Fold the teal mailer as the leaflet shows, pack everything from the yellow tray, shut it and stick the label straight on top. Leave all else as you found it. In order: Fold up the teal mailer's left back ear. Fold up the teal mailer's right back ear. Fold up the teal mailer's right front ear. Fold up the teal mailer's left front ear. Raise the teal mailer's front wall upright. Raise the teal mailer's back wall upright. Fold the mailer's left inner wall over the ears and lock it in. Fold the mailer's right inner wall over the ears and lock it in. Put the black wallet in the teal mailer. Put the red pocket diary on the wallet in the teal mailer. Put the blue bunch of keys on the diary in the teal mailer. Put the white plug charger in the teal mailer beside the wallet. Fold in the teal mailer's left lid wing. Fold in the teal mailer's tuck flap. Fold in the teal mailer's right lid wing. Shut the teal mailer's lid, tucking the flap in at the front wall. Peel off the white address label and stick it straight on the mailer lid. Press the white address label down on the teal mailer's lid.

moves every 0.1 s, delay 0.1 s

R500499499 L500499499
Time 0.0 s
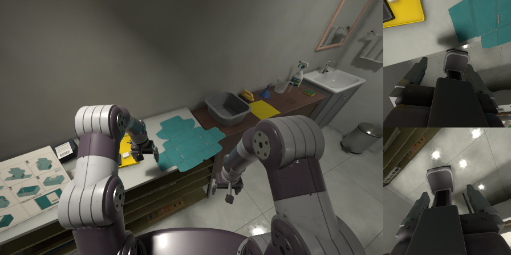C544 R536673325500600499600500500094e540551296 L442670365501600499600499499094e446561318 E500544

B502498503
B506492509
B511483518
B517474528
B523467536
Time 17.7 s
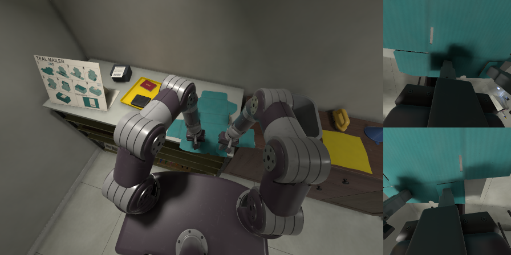C559 R539703340476597496596523483000e552582320 L509705344516598490598483487000e488582331 E509559

L494491500499500503500
L485479501500501506500
L468480506501501508500
L452490508501501510500
L444497509501501511500
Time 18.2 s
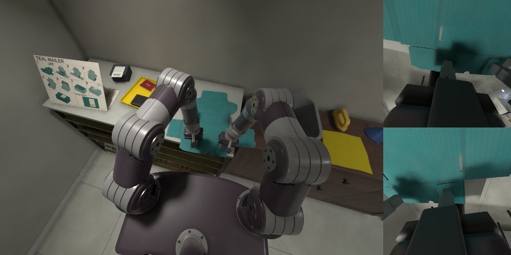C559 R539703339476597495596522483000e552581319 L502699345509599491598490486000e486575331 E509559

L445502508501500511500
L456511506501500510500
L471518505501501508500
L487518503501501505500
L499512502
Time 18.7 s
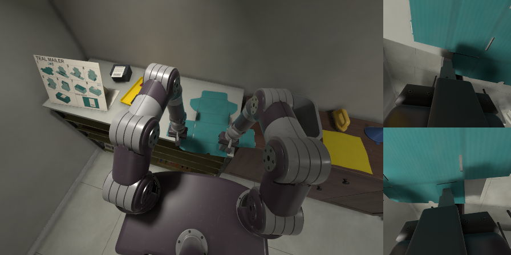C559 R539703339477597495596522483000e552581319 L479703348492599492599506484000e478577337 E509559

L507506500
L511504499
L511504499500500500500
L508503499
L507501499
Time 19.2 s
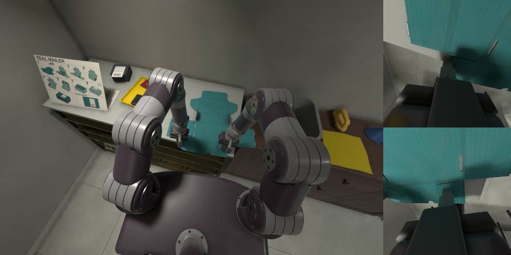C559 R540703339477597495596522483000e553581319 L481705348489599493598510485000e481580337 E509559

L506498499
L506493499
L506488499
L509484499500500497500
L511482499500500496500
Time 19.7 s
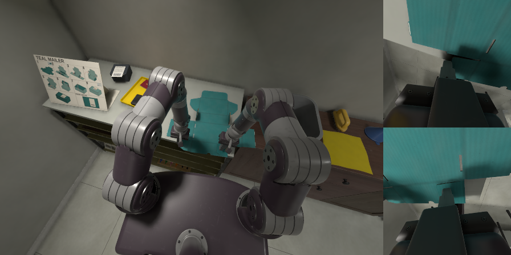C559 R540703339478597495596521483000e553581319 L481703348488599493598510484000e482578335 E509559

L514481498499500495500
L518482498499500493500
L524485497499500492500
L528489496499500492500
L530495496499500492500
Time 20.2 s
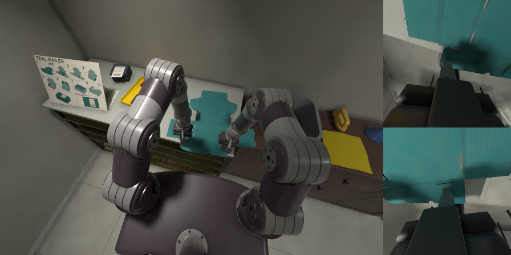C559 R540703339477597496596522483000e553581319 L487694347496600492599503485000e482569332 E509559

L530502496498500491500
L528508496498499491500
L526512497499499491500
L522516498499500491500
L517519499499500492500
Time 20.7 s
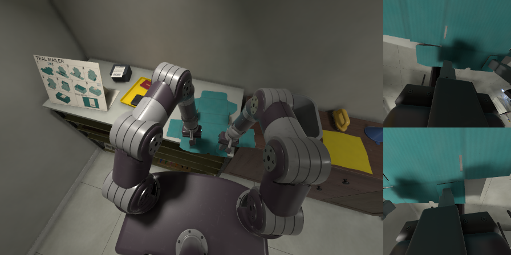C559 R539703339477597495596522483000e552581319 L502695344509599490598489486000e486572330 E509559

L511520499499499494500
L507518500499499495500
L503511501
hold
hold
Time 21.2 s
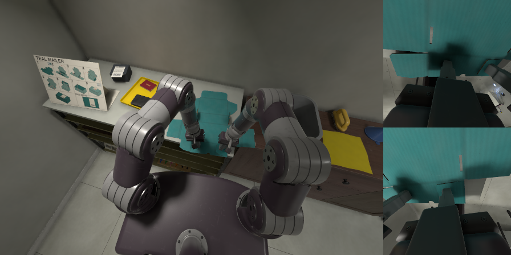C559 R539703339477597495596522483000e552581319 L509704344520597488597478487000e486582331 E509559

L492489501501500503500
L482478503501500506500
L466482506501501509500
L452493507501501512500
L446500508502501514500
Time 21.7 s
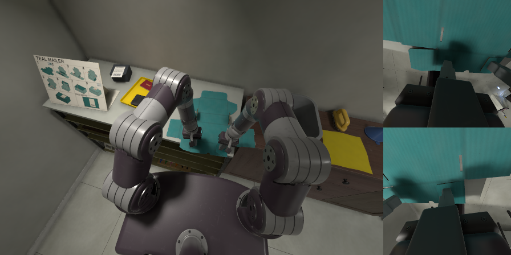C559 R539703339477597495596522483000e552581319 L504699345515598490598484487000e484575332 E509559

L447502508502501514500
L459510506502501512500
L473518504502500509500
L488518502501500506500
L499513501
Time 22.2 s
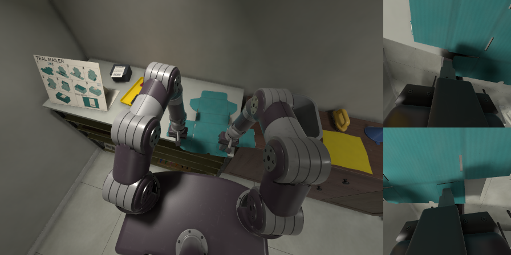C559 R539703339477597495596522483000e552581319 L479703348492599492599506485000e478577338 E509559

L507507500
L511504500
L511504499
L508503498
L507501499
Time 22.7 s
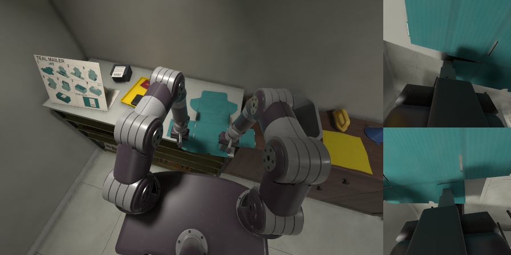C559 R540703339477597496596522483000e553581319 L481705348489599493598510485000e482580338 E509559

L506498499
L506493499
L506489499
L507486498500500497500
L509483498500500496500
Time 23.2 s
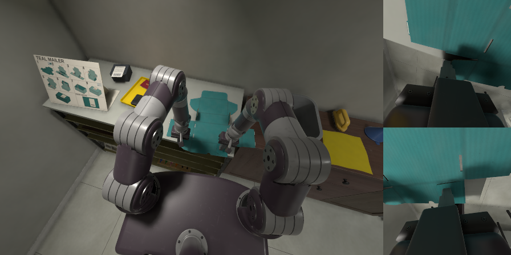C559 R540703339477597495596522483000e553581319 L482702348489599493598510485000e482577336 E509559

L512482498499500495500
L516482497499500494500
L521484496499500494500
L525487496499500493500
L528494496499499492500
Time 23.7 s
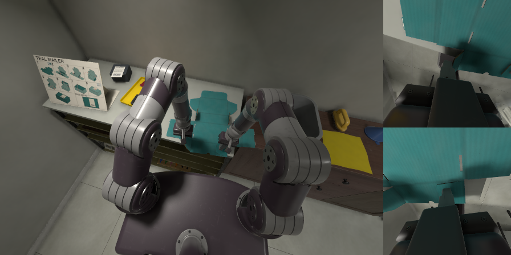C559 R539703339477597495596522483000e552581319 L489693347497600492599501485000e482569333 E509559

L529502496498499492500
L528509497498499492500
L526513498499499491500
L522518498499500492500e506518504
L517520498499500492500e505520506
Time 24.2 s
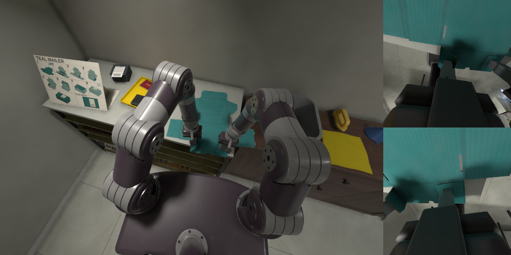C559 R539703339477597495596522483000e552581319 L504695344511599490598487487000e486572331 E509559

L511521499499499493500
L505519500499499495500
L502511500
hold
hold
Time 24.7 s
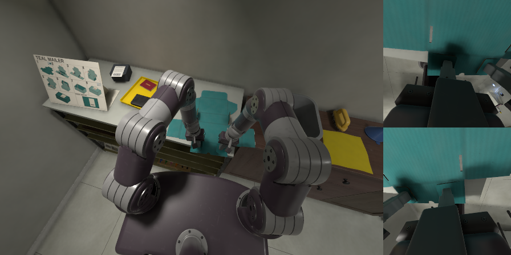C559 R540702340477597496596522483000e552581320 L509703344521597489597478488000e488580333 E509559

L506484499
L512464499
L515459506502500503500
L515468515503501507500
L514488532503501508500
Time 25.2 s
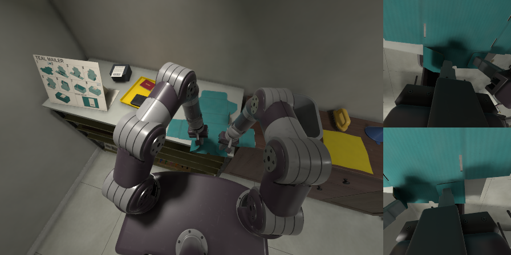C559 R539702339477597495596522483000e552581319 L513693344520597489597478488000e489569329 E509559

L512505548504500508540
L511516554505500508540
L509521550505500508540
L506529534505500507519
R498505500500498500500 L502535516504500505500
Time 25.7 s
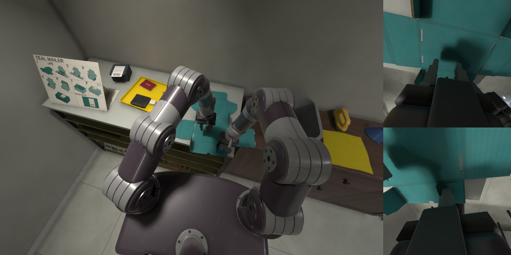C559 R539702339477597495596522483000e552581319 L521694366505600496599495485042e495579334 E509559

R498499499503488499500 L500530505
R498491497505476497500 L499520502
R497483495506470496500 L499509500
R498479494507470496500
R501479494507470496500 L498508500501500500500
